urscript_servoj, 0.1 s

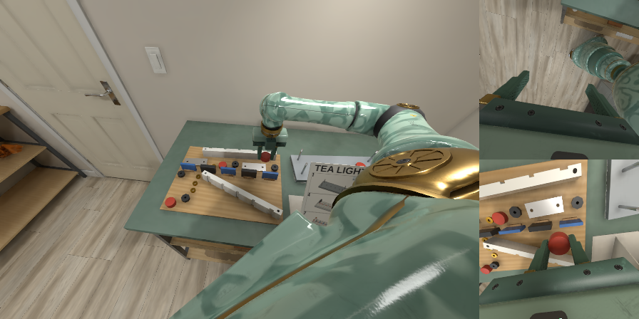R joints 41 73 -47 116 108 -107 110, 371 -379 1014, 1 0 -100, -62 -78 -1, 37. L joints 108 69 -87 127 147 -124 58, 344 290 1197, 0 0 -100, -70 -72 0, 110. Torso joints 432. Base. Head -37 49. Camera 100 -48 1467, 53 -40 -75, -60 -80 0
servoj([0.7127, 1.2764, -0.8201, 2.0313, 1.8846, -1.8617, 1.9266]) # right
rq_move(168) # right
servoj([1.8790, 1.1957, -1.5211, 2.2153, 2.5706, -2.1565, 1.0196]) # left
rq_move(0) # left
set_torso([0.432])
set_base([0.000, 0.000, 0.0000])
set_head([-0.6481, 0.8488])

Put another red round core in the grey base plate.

servoj([0.5819, 1.4991, -0.7849, 2.0366, 1.8780, -1.6253, 1.6870]) # right
rq_move(191) # right
set_base([0.000, 0.000, -0.0001])
set_head([-0.6470, 0.8489])
